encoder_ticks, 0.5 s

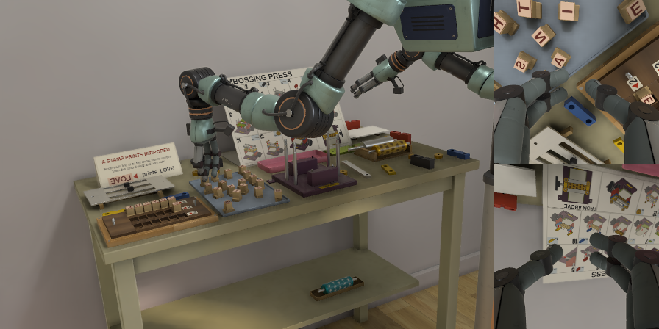R joints -25 2 140 0 -61 -87, 454 -243 204, 82 -1 -58, 2 100 1, 29, tips 0 -24 146, 12 22 147, -12 22 147. L joints 23 15 82 16 -104 -67, 534 339 80, 1 -1 -100, -43 90 -2, 18, tips 0 18 146, 12 -17 147, -12 -17 147. Torso joints 837. Base. Camera -429 1104 479, 69 -65 -30, -70 -71 -7
1767,2066,3642,2044,1358,1057,29,0,-24,146,12,22,147,-12,22,147,2305,2223,2980,2224,866,1290,18,0,18,146,12,-17,147,-12,-17,147,837,0,0,2048

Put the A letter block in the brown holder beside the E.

1766,2068,3642,2046,1359,1059,29,0,-24,146,12,22,147,-12,22,147,2309,2165,2934,2160,902,1239,18,0,18,146,12,-17,147,-12,-17,146,837,0,0,2048
